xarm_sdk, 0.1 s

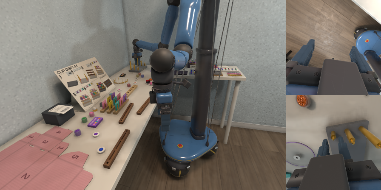R 414 -470 93, 0 0 -100, 90 -43 0, 27. L 307 677 146, 0 0 -100, 0 -100 0, 94. Base. Camera 373 1142 473, 1 -90 -43, -100 3 -7
right.set_servo_cartesian([414.5, -470.2, 92.6, 179.8, -0.1, 64.7])
right.set_gripper_position(241)
left.set_servo_cartesian([307.3, 676.8, 146.1, -180.0, 0.0, 0.0])
left.set_gripper_position(850)
base.move(0.0, 0.0, 0.0)

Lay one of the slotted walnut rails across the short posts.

right.set_servo_cartesian([414.4, -470.8, 127.5, 180.0, -0.1, 64.7])
right.set_gripper_position(286)
left.set_servo_cartesian([307.4, 676.7, 146.1, -180.0, 0.0, 0.0])
